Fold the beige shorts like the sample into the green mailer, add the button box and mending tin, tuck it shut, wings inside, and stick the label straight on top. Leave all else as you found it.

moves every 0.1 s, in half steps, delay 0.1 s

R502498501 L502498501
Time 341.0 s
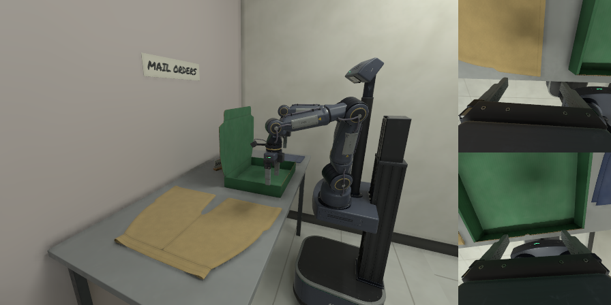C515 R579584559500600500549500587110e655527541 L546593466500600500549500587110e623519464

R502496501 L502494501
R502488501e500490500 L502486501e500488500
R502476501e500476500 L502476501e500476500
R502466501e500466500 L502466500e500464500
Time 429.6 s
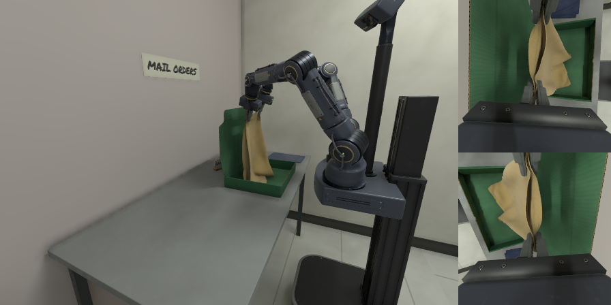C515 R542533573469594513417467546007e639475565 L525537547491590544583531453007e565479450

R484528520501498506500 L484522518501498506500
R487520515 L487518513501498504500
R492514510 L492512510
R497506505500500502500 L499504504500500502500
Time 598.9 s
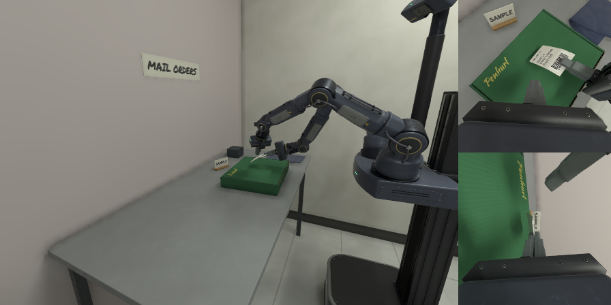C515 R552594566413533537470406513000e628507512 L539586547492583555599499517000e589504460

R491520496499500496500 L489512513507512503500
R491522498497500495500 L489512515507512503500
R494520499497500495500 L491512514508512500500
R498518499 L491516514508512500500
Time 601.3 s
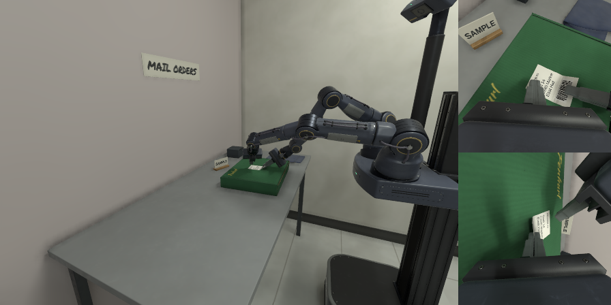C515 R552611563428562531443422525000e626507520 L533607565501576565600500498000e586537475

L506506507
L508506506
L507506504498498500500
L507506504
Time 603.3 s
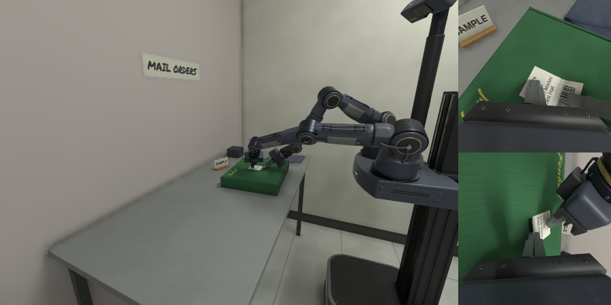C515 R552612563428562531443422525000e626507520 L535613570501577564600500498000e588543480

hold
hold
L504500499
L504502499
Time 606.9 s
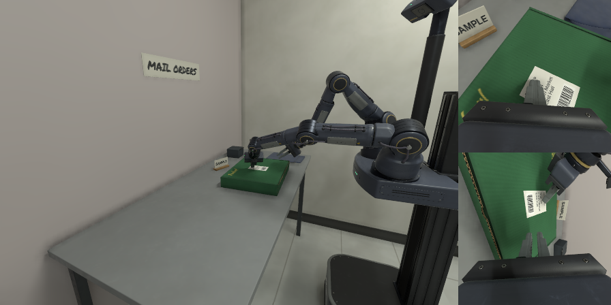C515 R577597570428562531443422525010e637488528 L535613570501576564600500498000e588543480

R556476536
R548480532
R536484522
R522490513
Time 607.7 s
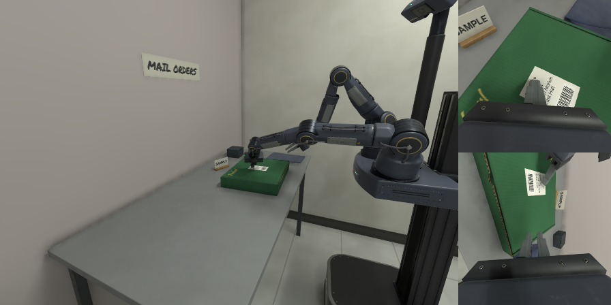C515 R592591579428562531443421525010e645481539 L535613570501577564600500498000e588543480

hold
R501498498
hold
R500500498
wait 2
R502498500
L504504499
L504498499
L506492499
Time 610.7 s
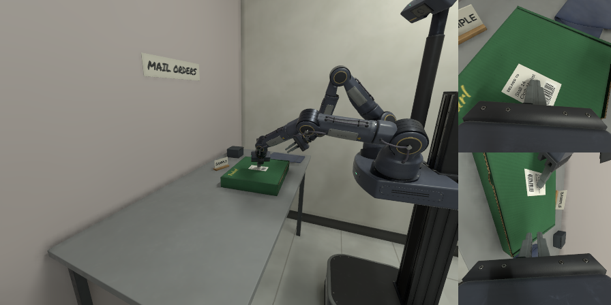C515 R591591579428562531443421525010e645481538 L547611568501577564600500498000e585529473

L539500483
L534506486
L522510491
L513512493
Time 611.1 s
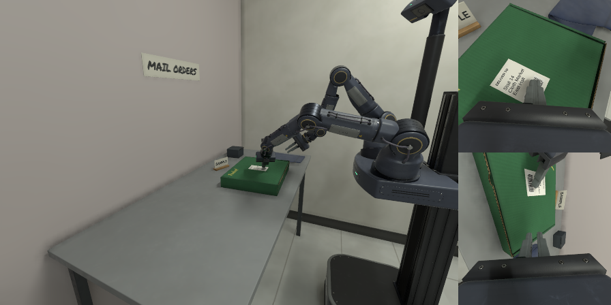C515 R591591579428562531443421525010e645481538 L553613565501577564600500498000e585525469

L503510497
L502506500
L502504500
hold
hold
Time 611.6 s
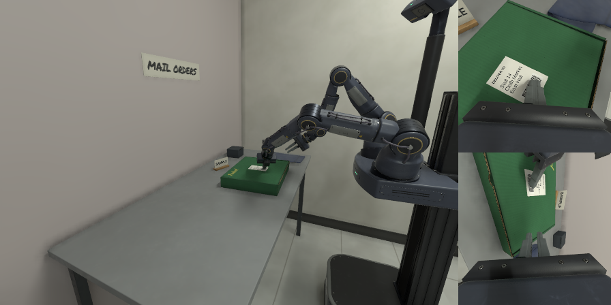C515 R591591579428562531443421525010e645481538 L554614565501577564600500498000e585526469

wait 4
L502502500
L504502499
L507502496
L511502495
L511502495
L511502495
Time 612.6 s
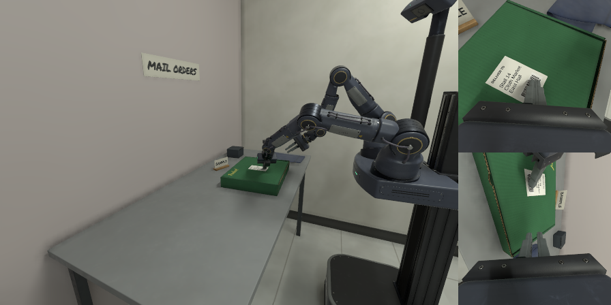C515 R591591579428562531443421525010e645481538 L554614564501577564600500498000e585525469

L511502495
hold
hold
hold
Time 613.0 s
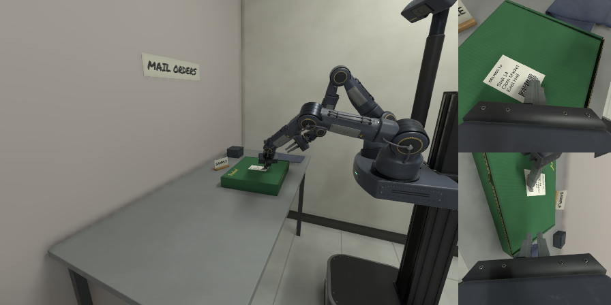C515 R591591579428562531443421525010e645481538 L556614564500576564600501499000e585524468

R507496503500500500540 L503482497500500498540
R514492507500500500540 L503460495500500498540
R519486510500500498540 L499438494500498500540
R522484513500500498540 L497432488498496500540
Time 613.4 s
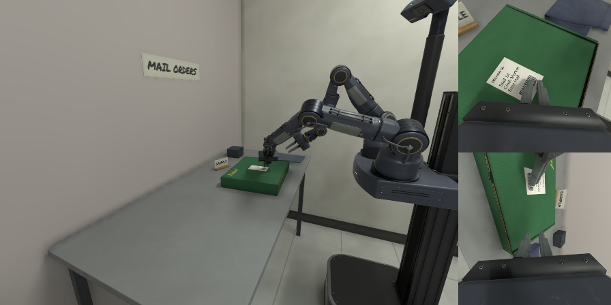C515 R594590581428562531443422525031e647479540 L556607563501577564600500499023e586519467

R524484515500500498540 L498434482498492500540
R524486515500500498540 L500442475500488500540
R524484515500500498540 L504444466500486500540
R524484513500500498540 L506448457498484499540
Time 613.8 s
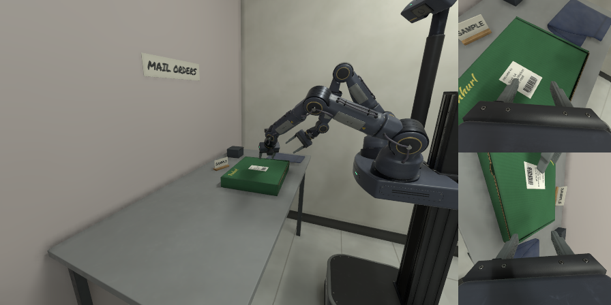C515 R598587584429564531442423525083e652475544 L555594558495577564600500507080e590505462

R524484513500500498527 L511450448498484499530
R524484515 L515452441498486500500
R524484515500500498500 L518456434500486500500
R524484513 L520460428500484498500
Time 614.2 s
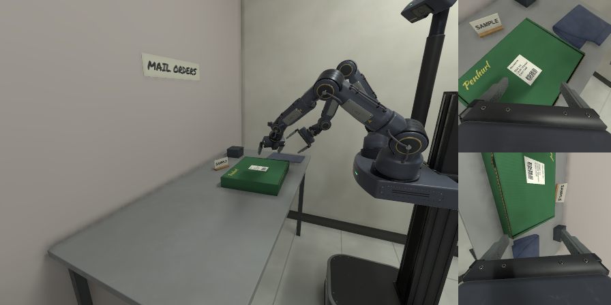C515 R603583587430565531440424525110e659471548 L558583545488578562598500519110e596491453

R524484515498500499500 L524466416498484499500
R524484515498500499500 L528470409498486500500
R522484515500500498500 L530476401498486500500
R522486513500500498500 L528482401498486499500
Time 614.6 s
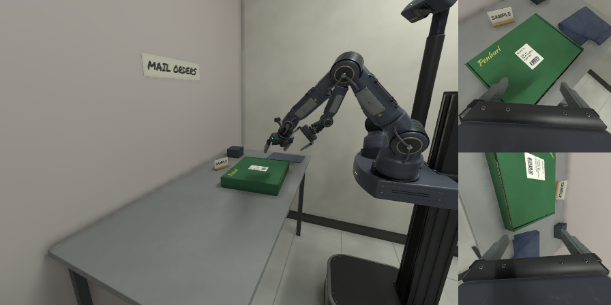C515 R608580591431566530439425526110e667468552 L564577526481578559595500531110e605479440

R519488510500500498500 L526488416498488499500
R514492507 L519494442500492498500
L509498469
R502498501
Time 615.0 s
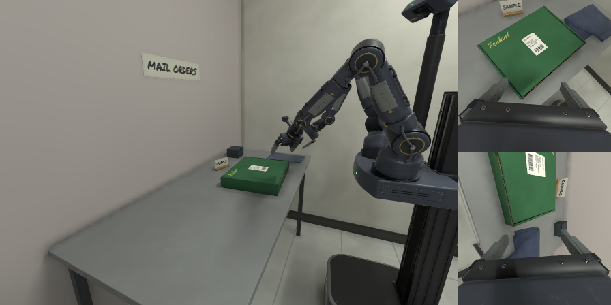C515 R611579593432567530439426526110e671467553 L567575512478579557593499537110e611475430

hold
hold
L504498499
hold
hold
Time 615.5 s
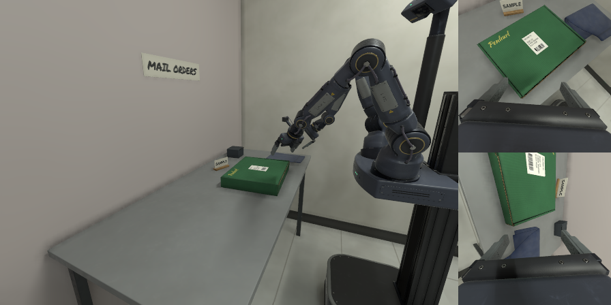C515 R611579593432567530439426526110e671467553 L567575512478579557593499537110e611475430

hold
hold
hold
hold
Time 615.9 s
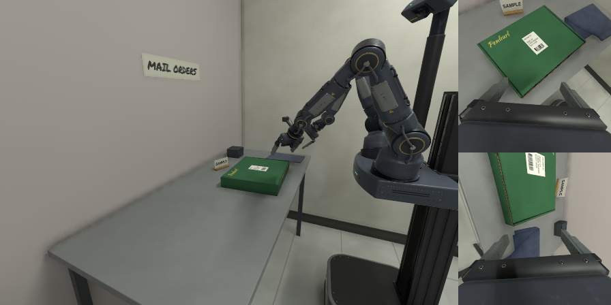C515 R611579593432567530439426526110e671467553 L567575512478579557593499537110e611475430

hold
hold
hold
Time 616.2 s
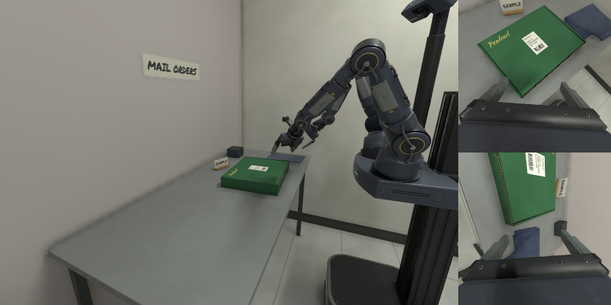C515 R611579593432567530439426526110e671467553 L567575512478579557593499537110e611475430

hold
hold
hold
hold
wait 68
done
